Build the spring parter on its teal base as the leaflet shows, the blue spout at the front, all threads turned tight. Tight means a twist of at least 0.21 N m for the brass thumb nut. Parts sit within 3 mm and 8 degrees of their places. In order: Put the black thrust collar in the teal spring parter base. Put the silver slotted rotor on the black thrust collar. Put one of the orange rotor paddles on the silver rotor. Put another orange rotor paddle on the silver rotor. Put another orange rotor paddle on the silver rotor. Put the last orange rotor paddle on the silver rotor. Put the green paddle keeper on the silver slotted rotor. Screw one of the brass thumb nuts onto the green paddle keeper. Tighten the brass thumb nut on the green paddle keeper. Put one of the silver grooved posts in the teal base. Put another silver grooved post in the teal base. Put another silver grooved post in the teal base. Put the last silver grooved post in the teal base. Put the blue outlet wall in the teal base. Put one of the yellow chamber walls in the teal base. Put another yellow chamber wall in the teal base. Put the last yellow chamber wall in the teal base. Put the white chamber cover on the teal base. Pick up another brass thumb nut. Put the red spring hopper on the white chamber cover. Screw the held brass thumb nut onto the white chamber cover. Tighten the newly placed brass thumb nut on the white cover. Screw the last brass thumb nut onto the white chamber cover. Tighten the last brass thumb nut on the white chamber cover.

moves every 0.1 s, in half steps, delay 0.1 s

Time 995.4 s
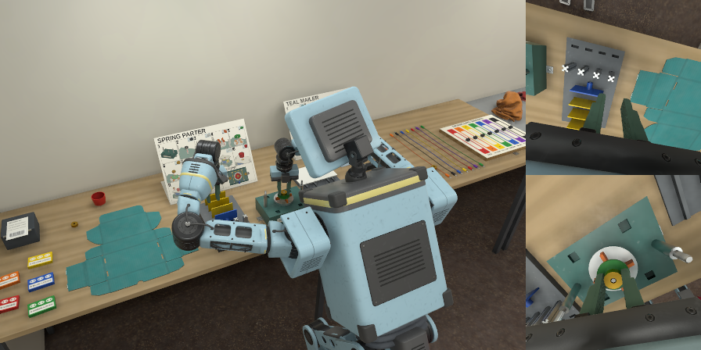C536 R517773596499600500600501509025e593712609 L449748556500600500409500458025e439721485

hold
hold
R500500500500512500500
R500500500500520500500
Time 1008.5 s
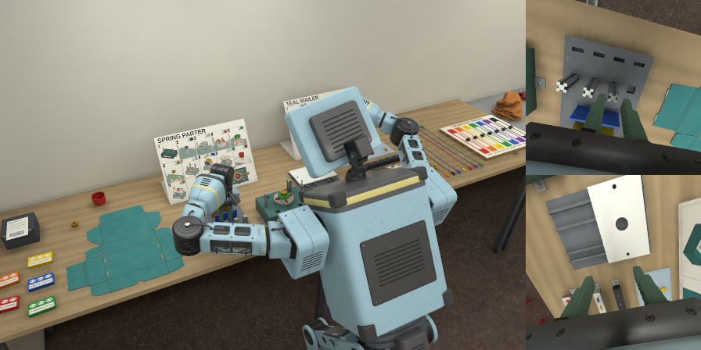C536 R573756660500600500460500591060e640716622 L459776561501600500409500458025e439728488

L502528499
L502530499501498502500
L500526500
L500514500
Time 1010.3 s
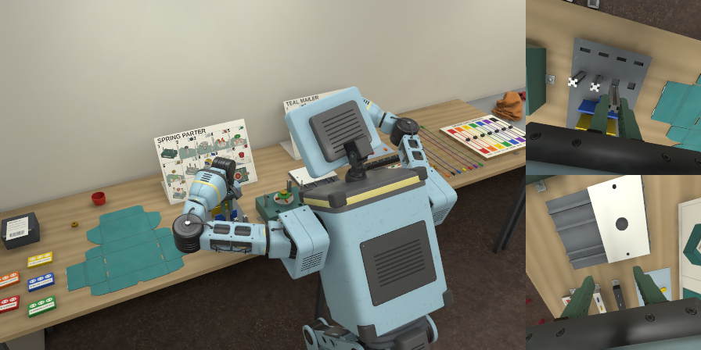C536 R573756660500600500460500591060e640716622 L464762563500600500409500457015e439724492

L583450532
L595476538
L599496537e522480581
L602506537e529478584
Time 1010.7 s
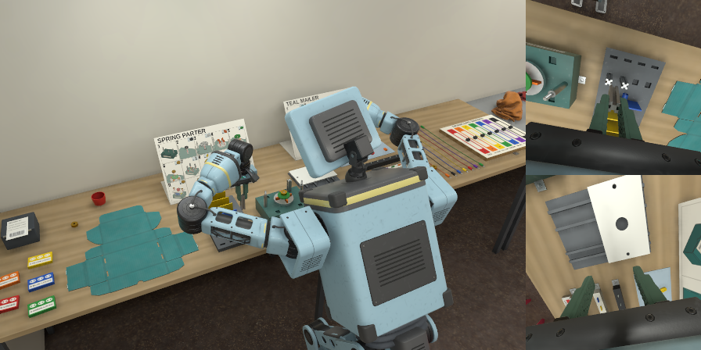C536 R573756660500600500460500591060e640716622 L481755570500600500409500458015e443718509

L601510538e534482583
L599512537499502498500e541486585
L601512538
L601510538
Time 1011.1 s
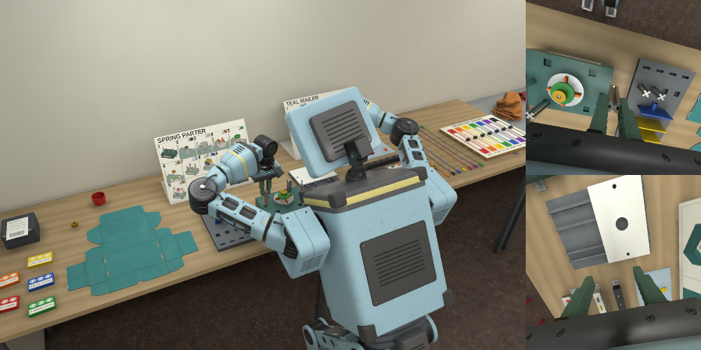C536 R573756660500600500460500591060e640716622 L504757579500600499409499458015e451714528

L601512538
L599516537
L594526533e563498568
L579536530e554504554
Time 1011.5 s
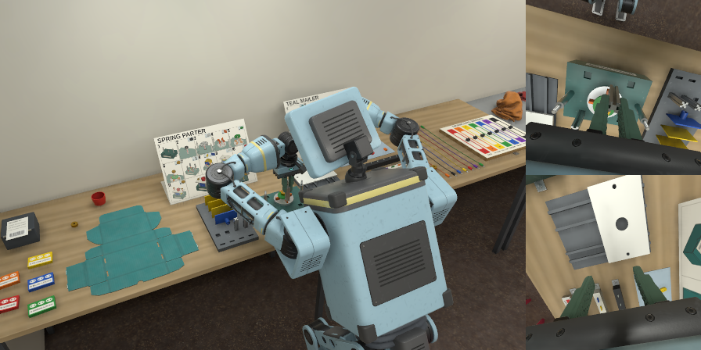C536 R573756660500600500460500591060e640716622 L526760587500600498409500458015e465713546

L548540519
L518536507
L503520500
hold
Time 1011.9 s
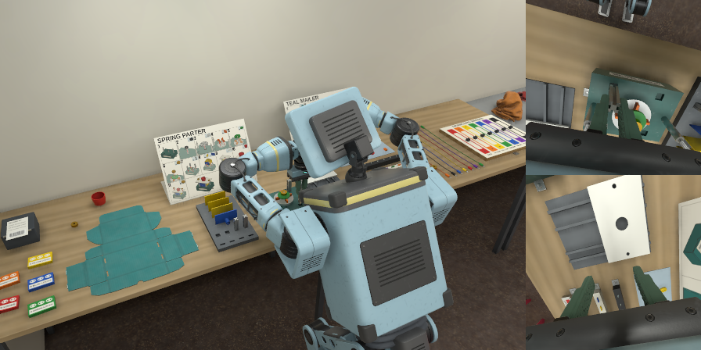C536 R573756660500600500460500591060e640716622 L535768591501600499409500458015e469716551

hold
hold
L497502500
L497506500502500499500
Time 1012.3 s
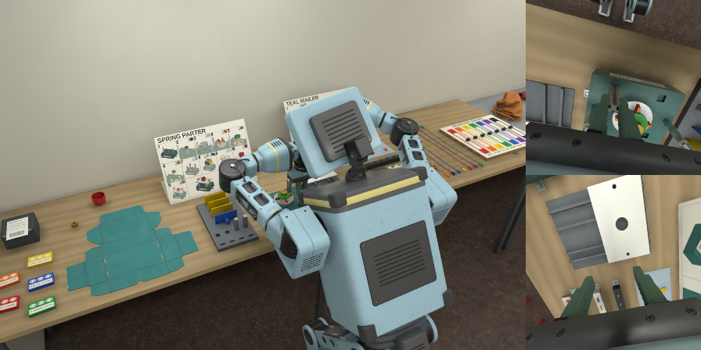C536 R573756660500600500460500591060e640716622 L535769591501600499409500458015e469717551

L499508498
L499510498
L500512500
L500512500
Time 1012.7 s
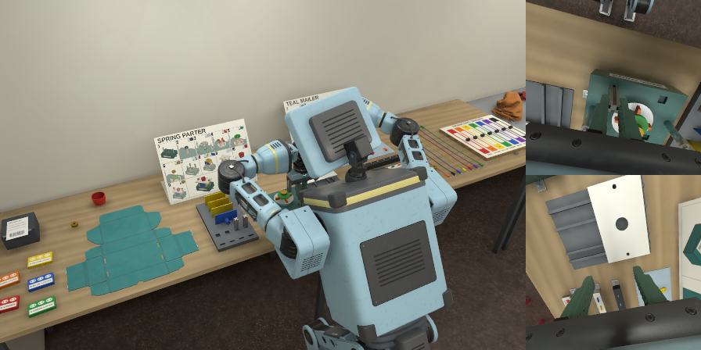C536 R573756660500600500460500591060e640716622 L535771590501600500409501458015e469718550

L500508500
hold
hold
L500500500500500500510
hold
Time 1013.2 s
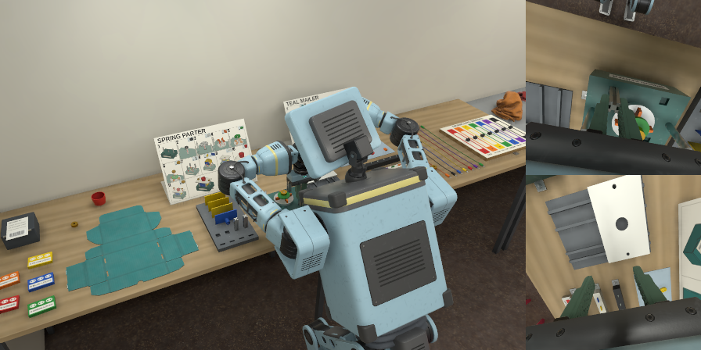C536 R573756660500600500460500591060e640716622 L535772590501600500409501458015e469718551

hold
hold
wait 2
L500478500
L496454498
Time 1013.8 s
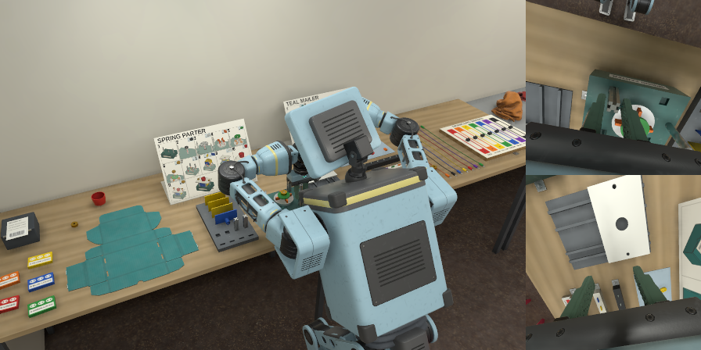C536 R573756660500600500460500591060e640716622 L535770590501600500409501458025e469718550

L479442493
L459448486
L433476476e451490450
L415508469e438506437
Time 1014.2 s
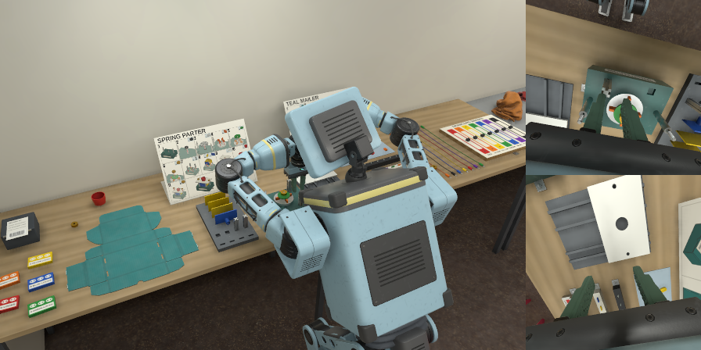C536 R573756660500600500460500591060e640716622 L529760588501600500409501458025e463713544

L406520467
L406520467
L406520464
L407520465
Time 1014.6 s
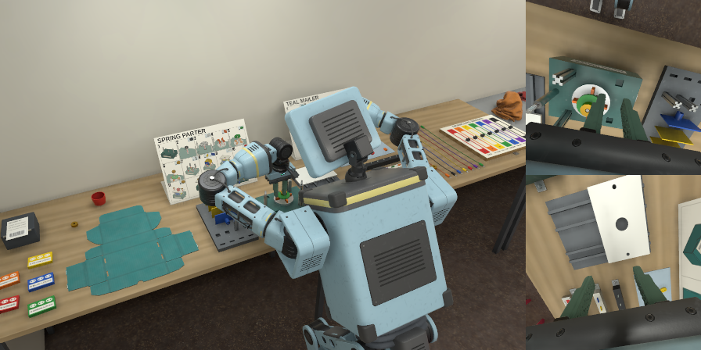C536 R573756660500600500460500591060e640716622 L508764581501600500409501458025e449718527

L407520465e460516419
L406520467
L407518468
L409520467
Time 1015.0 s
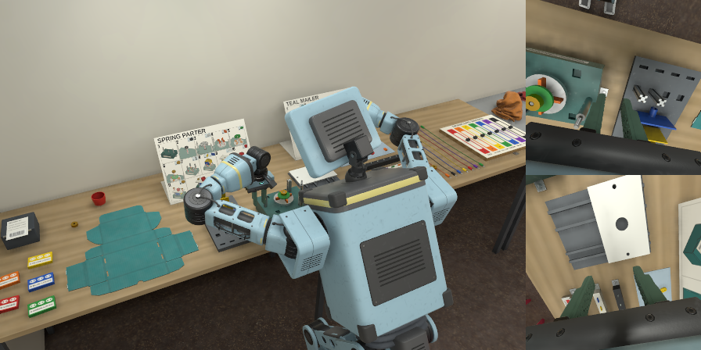C536 R573756660500600500460500591060e640716622 L485769572501600500409501458025e442723508

L413520469
L422522472
L451526482500500503500
L482528493
